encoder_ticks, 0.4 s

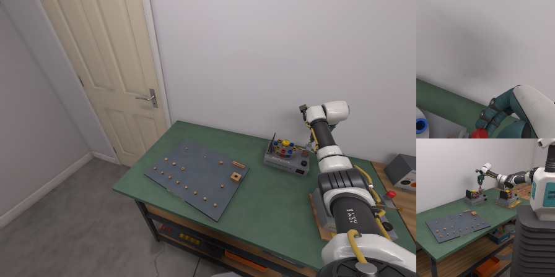R joints 42 52 52 20 -71 29, 453 -745 1037, 0 0 -100, 53 -85 0, 13, tips 15 32 125, 23 61 125, 6 59 125, -10 43 56, -22 42 51. Torso joints 409. Base. Head -22 38. Camera 75 -39 1524, 72 -29 -62, -38 -93 0
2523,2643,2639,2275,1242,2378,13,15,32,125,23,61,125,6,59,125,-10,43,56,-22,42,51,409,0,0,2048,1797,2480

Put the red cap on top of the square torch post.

2511,2636,2631,2269,1259,2389,0,16,41,122,22,56,124,6,54,123,-11,43,55,-22,42,51,409,0,0,2048,1797,2480
